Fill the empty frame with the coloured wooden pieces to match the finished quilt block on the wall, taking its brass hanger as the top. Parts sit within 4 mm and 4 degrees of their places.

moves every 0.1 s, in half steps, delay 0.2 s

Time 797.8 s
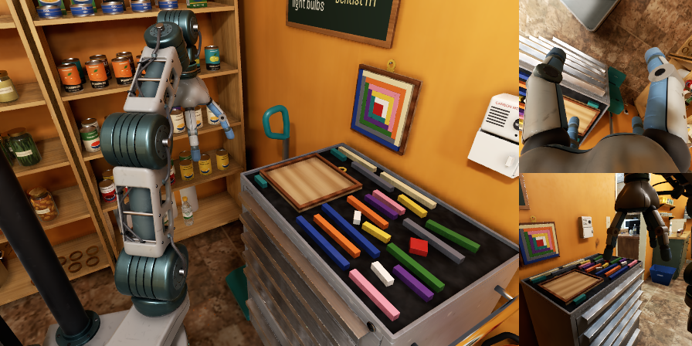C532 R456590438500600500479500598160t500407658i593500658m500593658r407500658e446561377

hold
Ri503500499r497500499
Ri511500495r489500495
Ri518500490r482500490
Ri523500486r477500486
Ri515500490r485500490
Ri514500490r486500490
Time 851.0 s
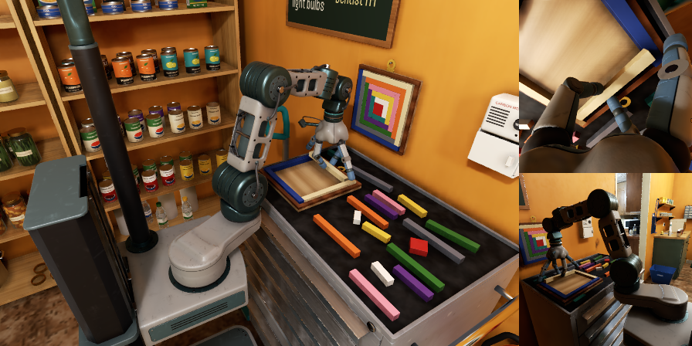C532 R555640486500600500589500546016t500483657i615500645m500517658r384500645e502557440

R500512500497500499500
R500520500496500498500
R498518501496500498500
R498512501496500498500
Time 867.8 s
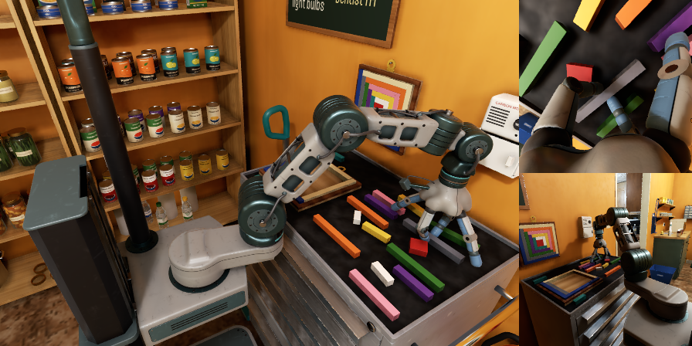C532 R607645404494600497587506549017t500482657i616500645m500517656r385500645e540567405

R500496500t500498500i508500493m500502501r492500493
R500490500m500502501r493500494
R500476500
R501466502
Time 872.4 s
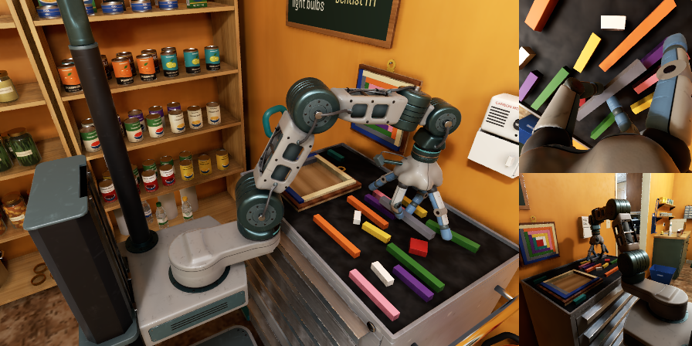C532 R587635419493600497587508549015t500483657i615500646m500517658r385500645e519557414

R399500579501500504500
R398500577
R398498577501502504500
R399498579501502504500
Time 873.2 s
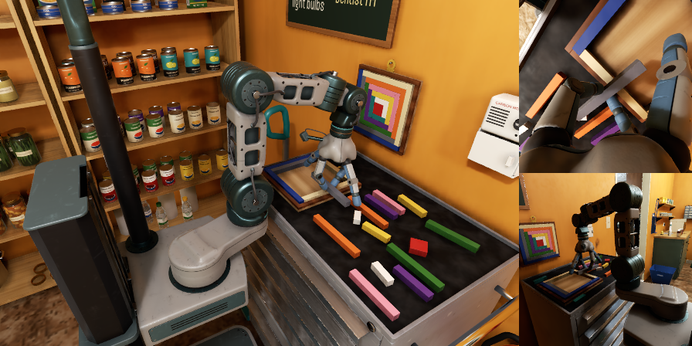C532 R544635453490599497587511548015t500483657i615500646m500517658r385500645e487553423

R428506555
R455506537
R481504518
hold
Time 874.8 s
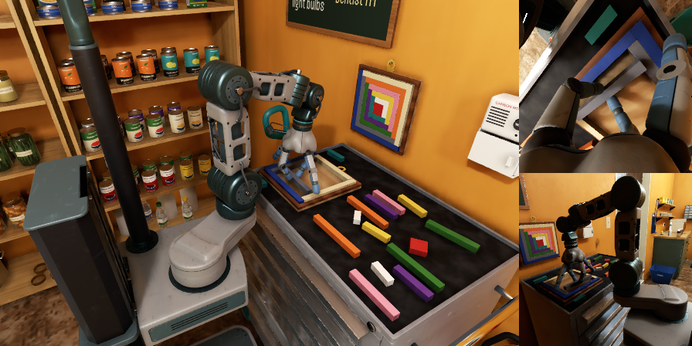C532 R525639469488599495587513548015t500483657i615500646m500517658r385500645e480553427

R499520503494500499500
R499520503493500497500
R498512501
R497506499
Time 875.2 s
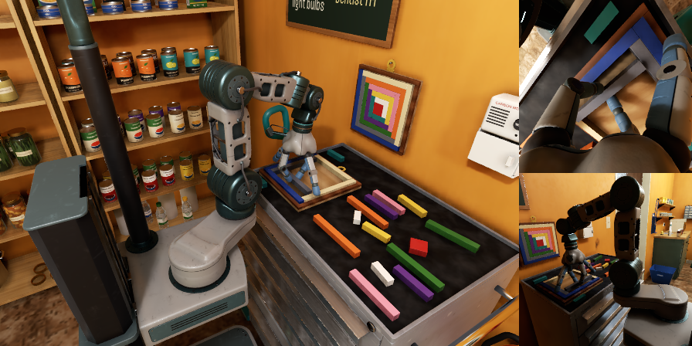C532 R525642469489599493587514548015t500483657i615500646m500517658r385500645e481553429

hold
R500500500
hold
Rt500501499m500497498
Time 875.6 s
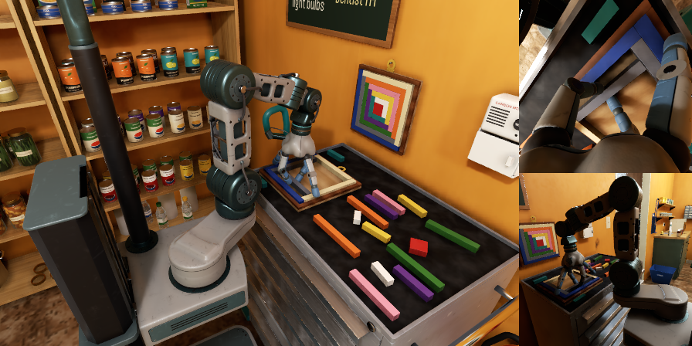C532 R525643469490599492587513548015t500483657i615500645m500517658r385500645e481553429

R500498500m500499500
R499494498t500499500m500501500
R499488498503500501500t500497500m500503500
R499484498t500495500m500505499
R498488497503502501500t500495500i504500497m500506499r496500497
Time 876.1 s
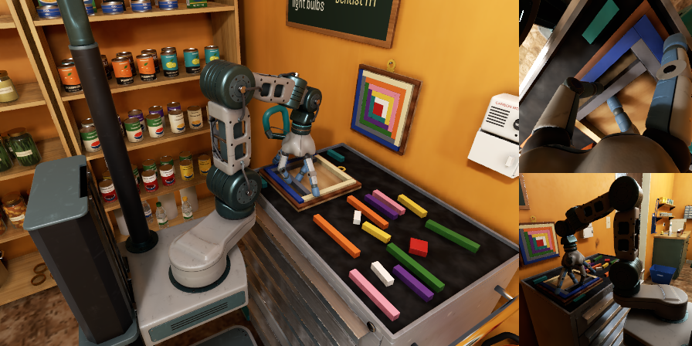C532 R524642469489599492587513548018t500482657i615500645m500518658r385500645e481553428

R492496496i506500495r494500495
R481500489i507500494r493500494
R473500484i505500495m500501500
R471500485i503500497r497500497
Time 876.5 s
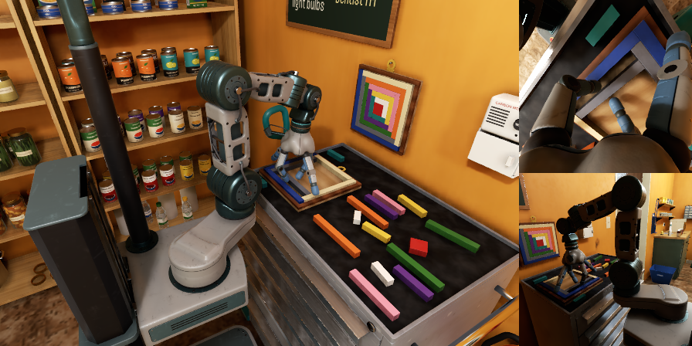C532 R522641467489599494587513547028t500477657i620500641m500524657r380500641e478553426

R475500488i502500498
R485502491m500499500r499500499
hold
hold
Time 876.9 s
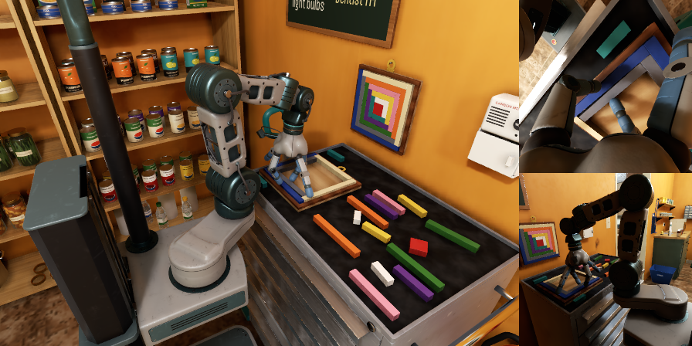C532 R517641465489599494587512547029t500477657i623500638m500524657r377500638e473553423

R500500500
hold
R503498501
R506496501m500498500
R510484493
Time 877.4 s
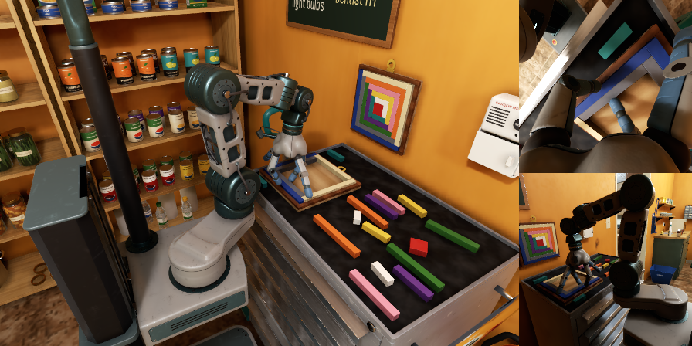C532 R517640465489599494587512547029t500477657i623500638m500524657r376500638e473553423

R515474478502500499500m500500501
R531474441502498496500m500501500
R548484406504498495500e482508462
R558492385503500493500
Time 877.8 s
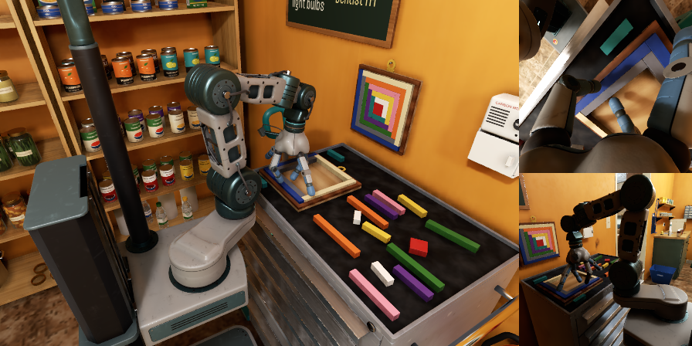C532 R520637462490599494587512548027t500477657i623500638m500523658r376500638e472554420

R561498378503500493500
R561500378503500493500
R563502377503500493500
R562510380502500492500
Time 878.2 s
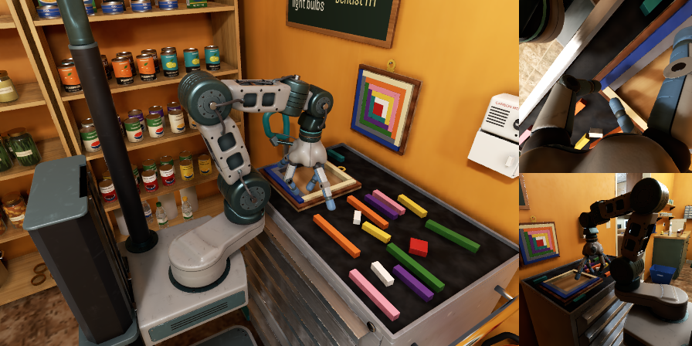C532 R532635437494600498587506549028t500477657i623500638m500524657r376500638e470556412

R558520388502500492500
R543526416
R525526447
R512518478
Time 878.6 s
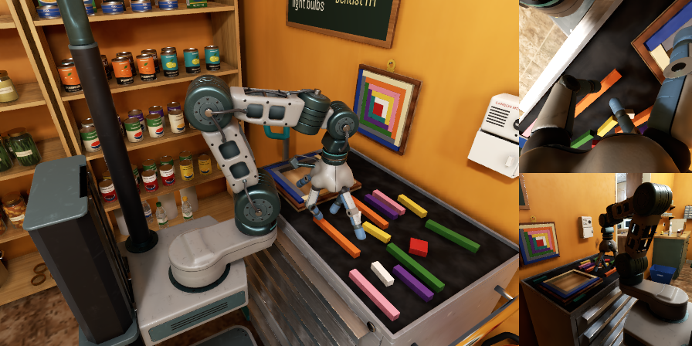C532 R544638413499600501587500549028t500477657i623500638m500524657r376500638e476556408

hold
R502500499
hold
R500502500t500505500m500495500
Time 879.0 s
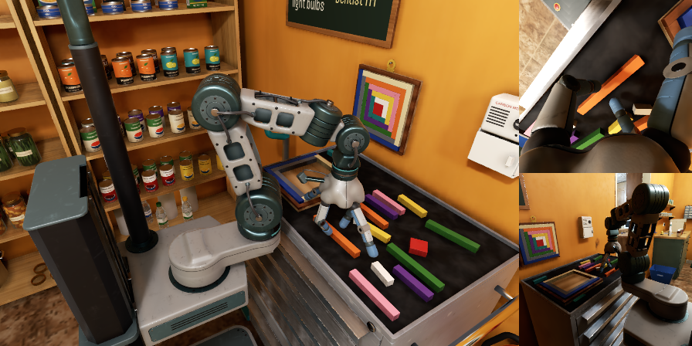C532 R547641409499600500587500549028t500477657i623500638m500524657r376500638e478556408

R500512500
R500520500t500505500m500495500
R500520500t500505500m500495500
R500516500t500501499m500498499
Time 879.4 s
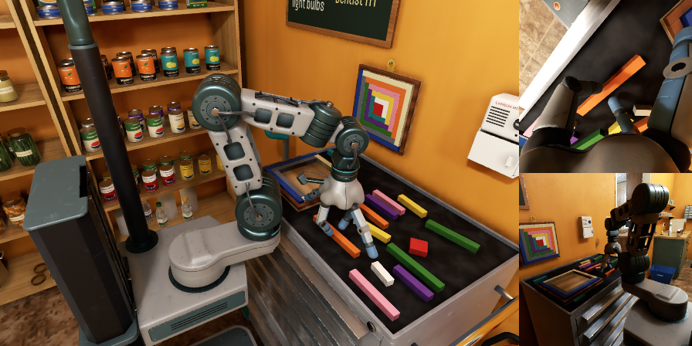C532 R547643409500600500587500549019t500481657i623500638m500519657r376500638e478555408

R500508500499498498500t500502499i499500502m500496498r501500502
Rt500502499i498500502m500496498r502500502
Ri496500504r504500504
Ri494500505m500497499r506500505
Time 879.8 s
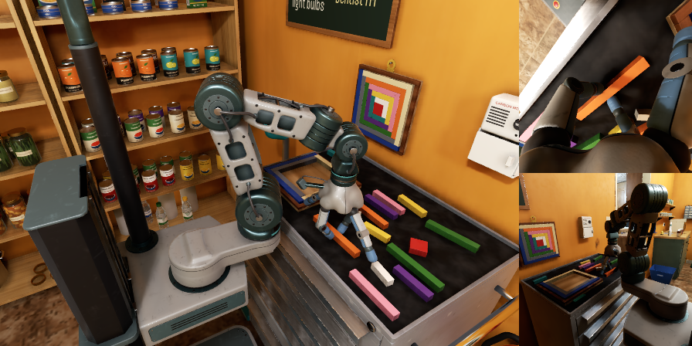C532 R547645408500600499587500550015t500483657i623500639m500517657r377500639e479555407

Ri494500505r506500505
Ri497500502r503500503
Ri497500502r503500502
hold
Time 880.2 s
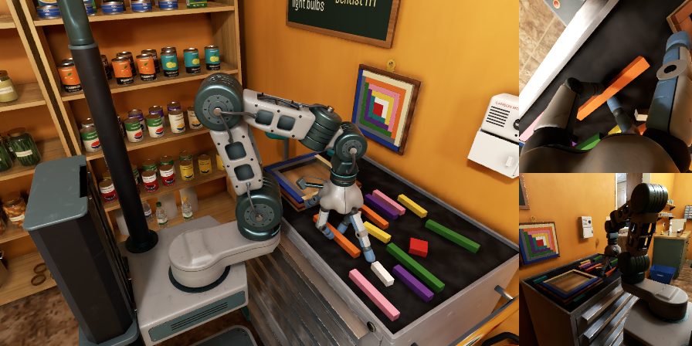C532 R547645408500600499587500550015t500484657i617500644m500517657r383500644e479555407

R500498500r501500500
R500480500r501500500
R501460504500498500500
R502456521501482502500
R502464542499462503500
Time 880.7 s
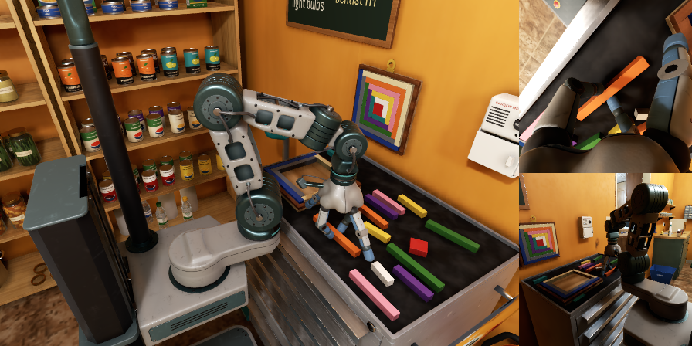C532 R547642409500600499587500550015t500483657i615500645m500517657r385500645e477556407

R500478569496440505500
R499488592494422506500
R500496601494412506500
R501500603496412505500
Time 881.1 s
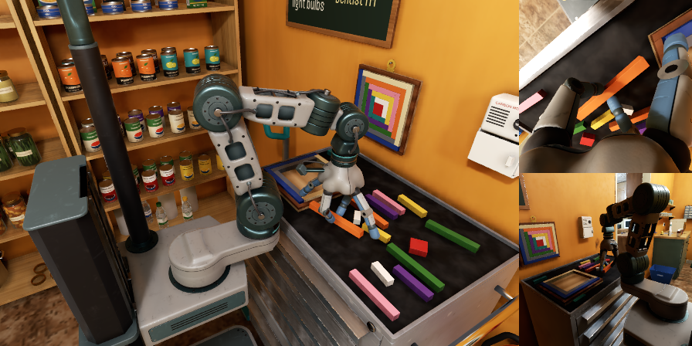C532 R547636420498600498565503576015t500483657i615500645m500517657r385500645e480555407

R500500601496412505500
R498500602495412503500
R498500606494414502500
R498502606494418499500
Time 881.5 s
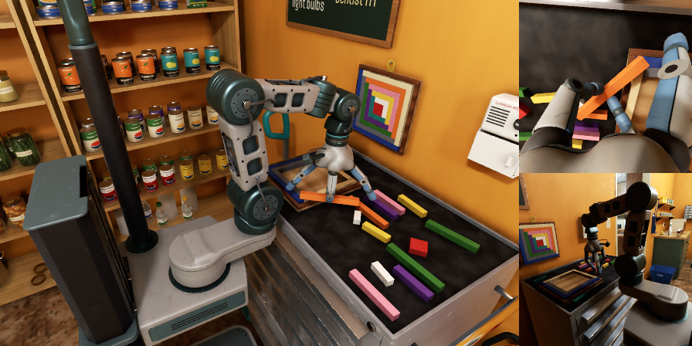C532 R547635441497600492505509599015t500483657i615500645m500517657r385500645e490553412

R498504588496440498500
R498504562499466498500
R499502532500486500500
hold
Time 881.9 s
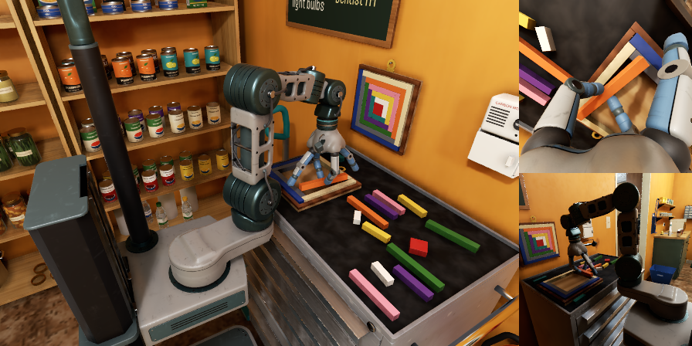C532 R547636461503599487456513589015t500483657i615500645m500517657r385500645e496553422

hold
hold
hold
hold
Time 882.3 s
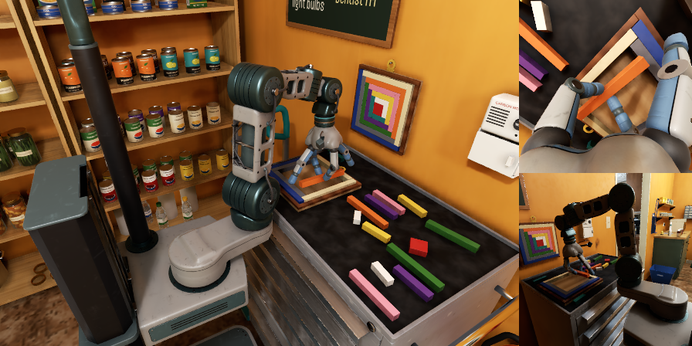C532 R547636464503599487452513587015t500483657i615500645m500517657r385500645e497553423

hold
hold
R503504501503500493500
R503508501507498488500
R500510500506498491500
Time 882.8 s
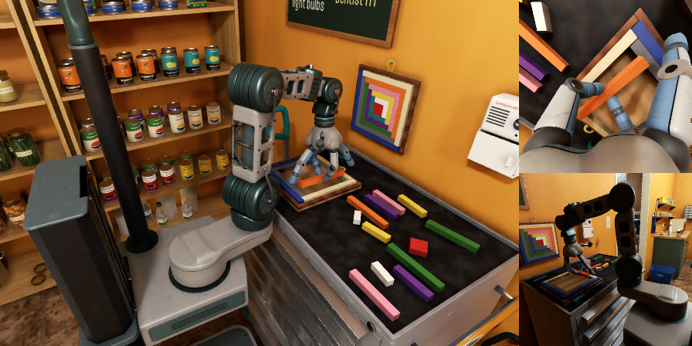C532 R547636464504599488453513587015t500483657i615500645m500517657r385500645e496553422

R499510498502500496500
R499508498
R496502498
R496500498
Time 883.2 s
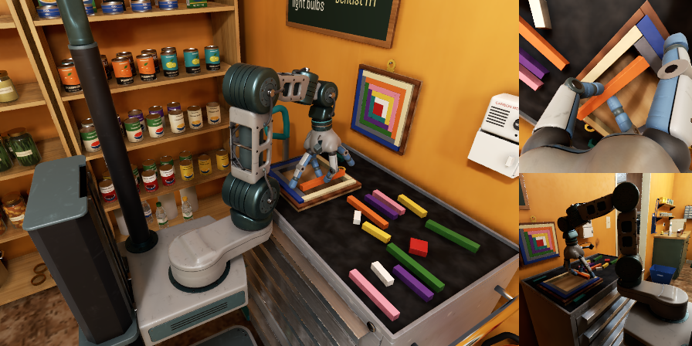C532 R547639464509599491453513587015t500483657i615500645m500517657r385500645e495553420

R499502498
R500512500499500503500
R502520499496500505500
R503520501496500505500
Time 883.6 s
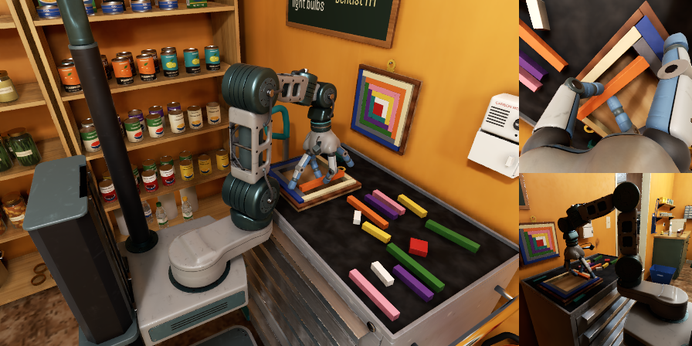C532 R547639464509599491453513587015t500483657i615500645m500517657r385500645e495553420

R501514502
hold
hold
hold
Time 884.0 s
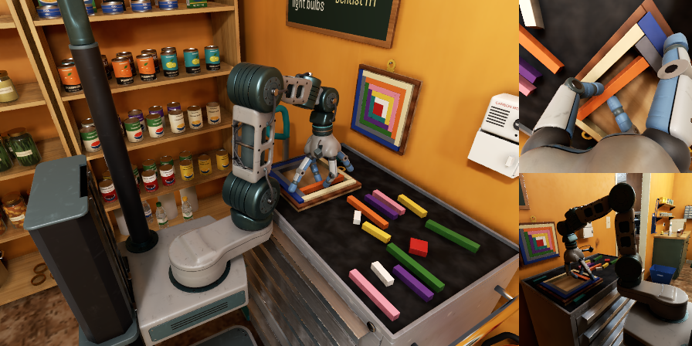C532 R547643464506599489453513587015t500483657i615500645m500517657r385500645e497553422

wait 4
R500498500t500501500m500498500
R500494500t500499500m500499500
R500490500t500498500m500502500
R500488500t500496500m500504500
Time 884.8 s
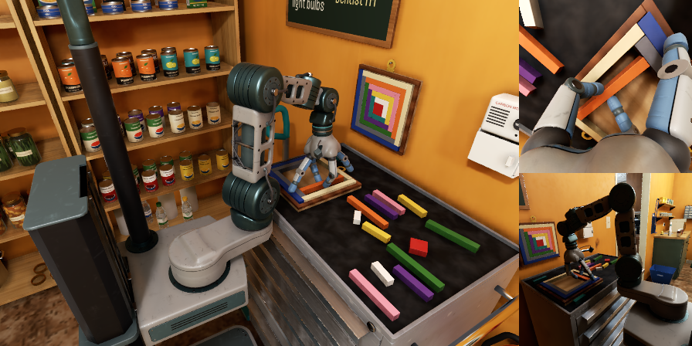C532 R547643464506599489453513587016t500483657i615500645m500518658r385500645e497553422

R502490496t500496500m500505500
R504494492t500496500i504500497m500504500r495500497
R510498482t500497500i506500495r494500496
R514500474i507500494r494500495
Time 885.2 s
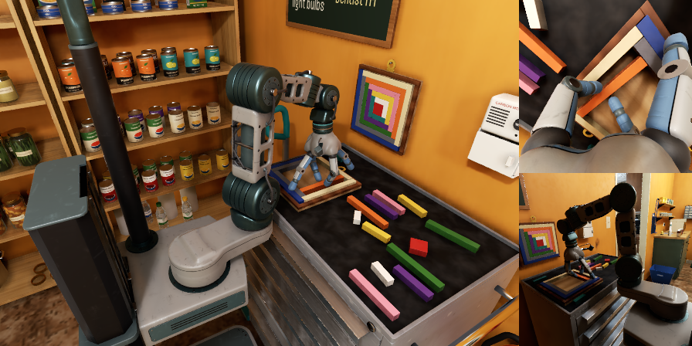C532 R547640463507599489453513587025t500478657i616500645m500522658r384500645e496553421

R515502471m500501500r495500496
R512502475
R507502486
hold
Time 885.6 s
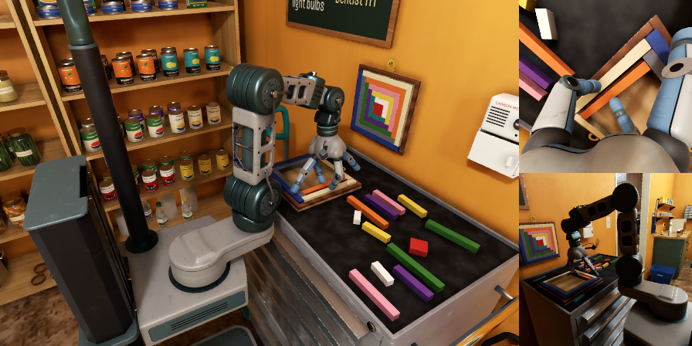C532 R550640458506599489453513587028t500477657i623500639m500524658r377500639e497553418

hold
hold
R500500507500500500500
R498500516m500499499
R508500519m500499499
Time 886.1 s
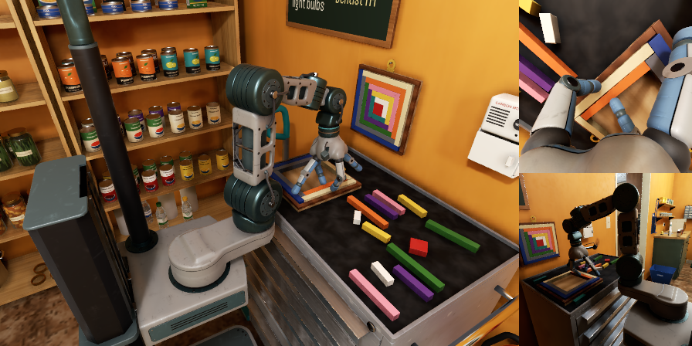C532 R550640458506599489453513587029t500477657i623500639m500524658r376500639e497553418

R521500517i501500500m500499500
R528498517
R529500515
R526500514r499500499
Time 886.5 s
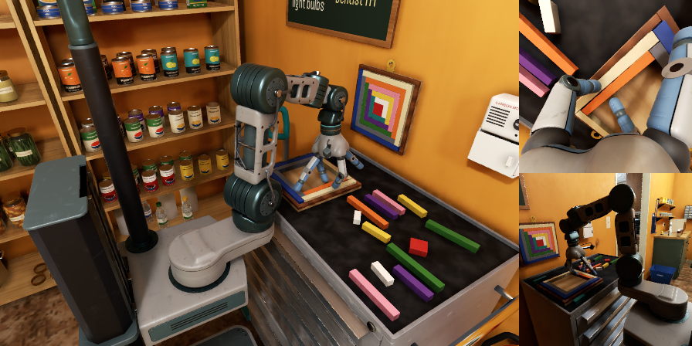C532 R554640461506599489453513587028t500477657i624500638m500523657r376500639e500553422

R523500509
R518500498
R511502488
R507502488
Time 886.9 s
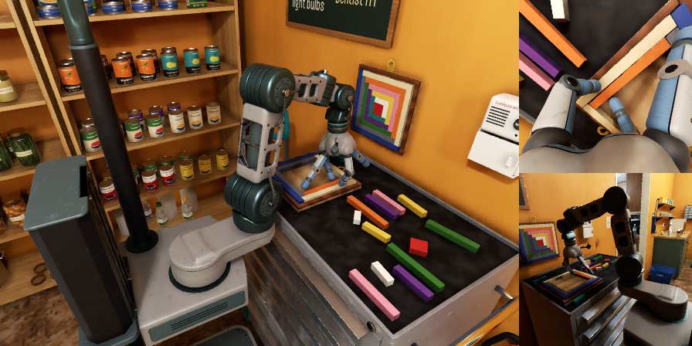C532 R559640463506599489452513587027t500477657i624500638m500523657r376500638e504554425

hold
Rm500499500
hold
R500500500m500498499
R496496505t500505498m500492496r501500501
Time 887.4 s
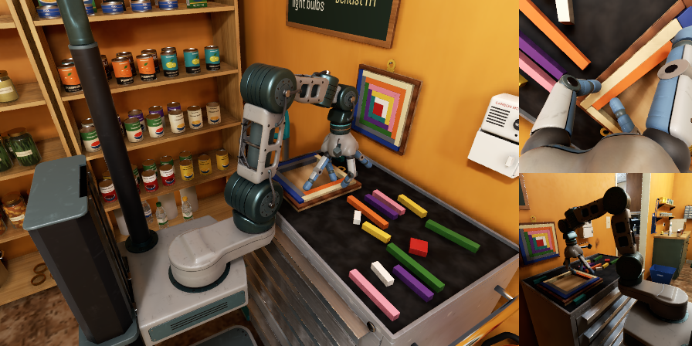C532 R560641462506599489453512587029t500477657i624500638m500524658r376500638e504554424

R494492509i498500502m500491496r503500503
R498484504500508500500i497500503m500492497r504500503
R506480491500520500500t500503499i496500504m500495498r504500504
R517482475500542500500t500496502i502500498m500505503r498500498
R523486463500562500500t500502499i501500499m500498499r499500499
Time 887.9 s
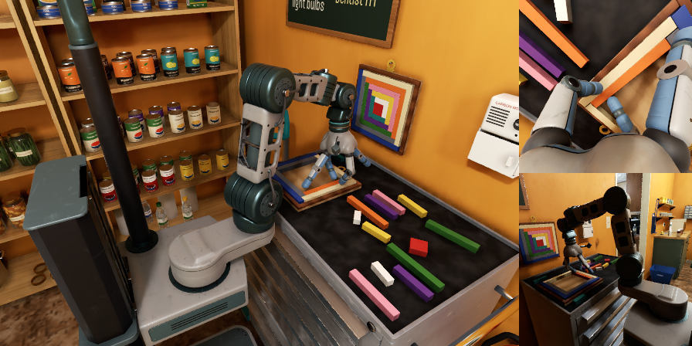C532 R559638463506599489456513589016t500481656i622500640m500516654r379500641e503554425

R528492455498572501500t500497502i503500497m500506503r497500497
R528496452498578501500t500503499i501500499m500497499r500500499e515504504
R529498450500580500500t500506497i495500504m500491496r506500505
R527500451500578500500t500499501i501500499m500503502r498500499
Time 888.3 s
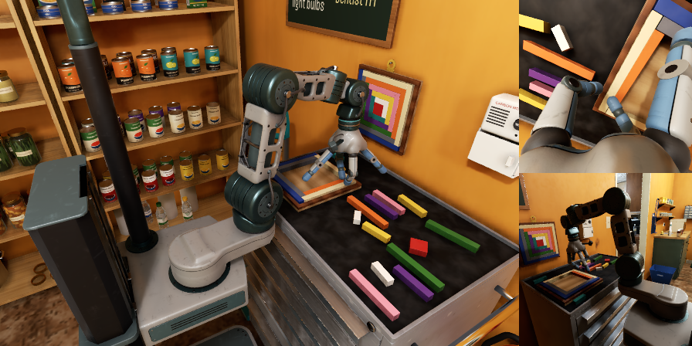C532 R564636454500599487500513599019t500480656i623500639m500518656r378500639e506555425

R531502449498578501500t500496502
R531504446498580501500
R533510445498578501500
R532514443500572500500
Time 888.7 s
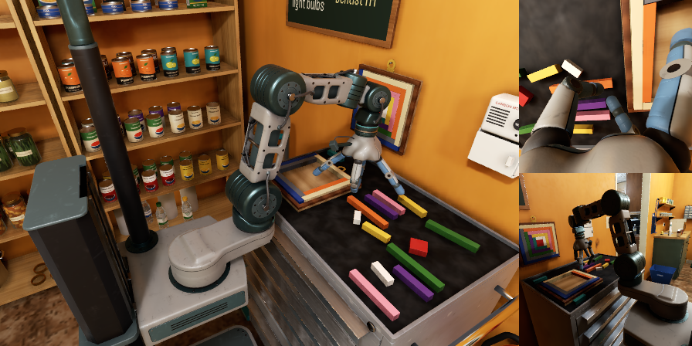C532 R570636444492599489556514582020t500480657i623500639m500519657r377500639e511556423

R526520452500552500500
R517520465500528500500
R510514482500512500500
hold
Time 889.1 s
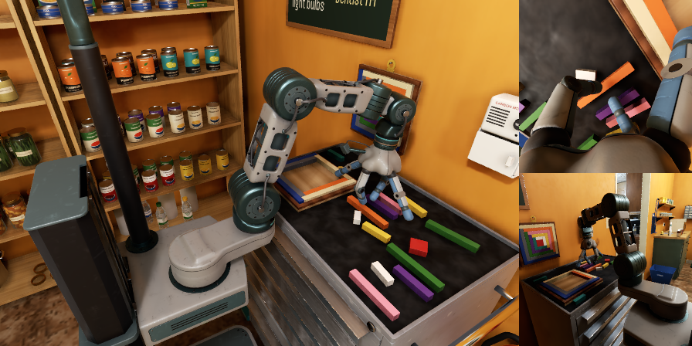C532 R576639433487599493586514549023t500479657i624500638m500521658r376500638e516557420

hold
hold
hold
R500506500
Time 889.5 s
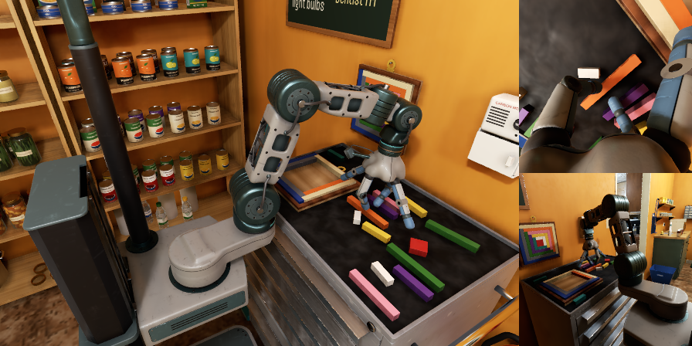C532 R576640431487599494588514546023t500479657i624500638m500521658r376500638e517557420

R497512499
R497518499
R497518499499498498500
R497518499
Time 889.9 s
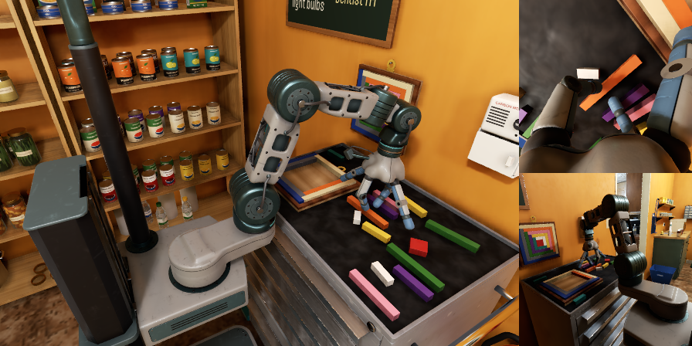C532 R576642431487599494587514546023t500479657i624500638m500521658r376500638e517557420

R497514499
R499508498
hold
hold
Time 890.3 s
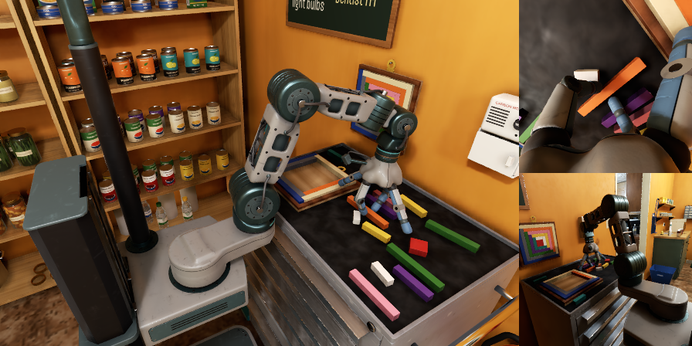C532 R576645431488599493587514547023t500479657i624500638m500521658r376500638e517557421

hold
Rt500504500m500495500
R497500499
R496500498t500505500m500495500
Rt500502499i499500501m500496498r501500501
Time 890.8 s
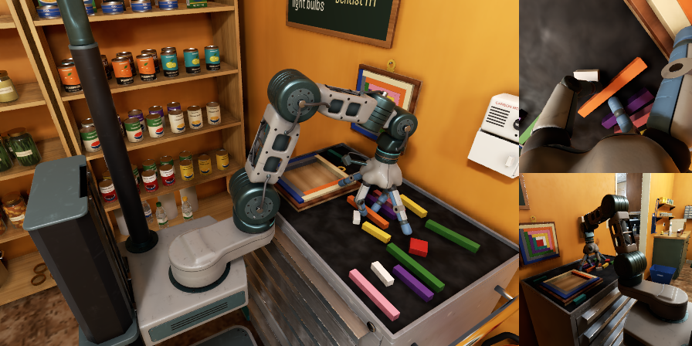C532 R576646431488599493587514547019t500481657i624500638m500519658r376500638e517557420

R499502498i495500504r503500502
Ri494500505r504500503
Ri494500505r504500504
Ri495500504r505500504
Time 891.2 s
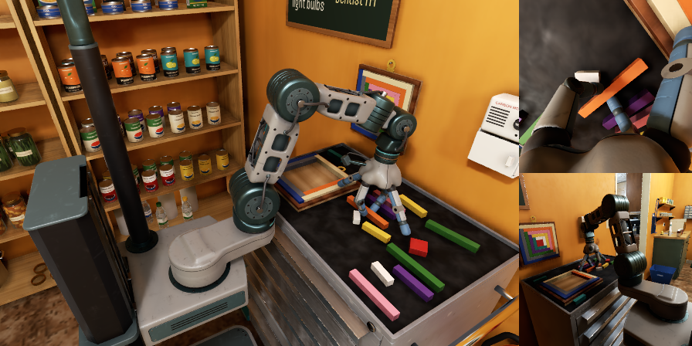C532 R575646431488599494587514547015t500482657i623500638m500517657r378500640e517557420

R500498500r505500504
R500480500
R498460504
R488454522501500497500
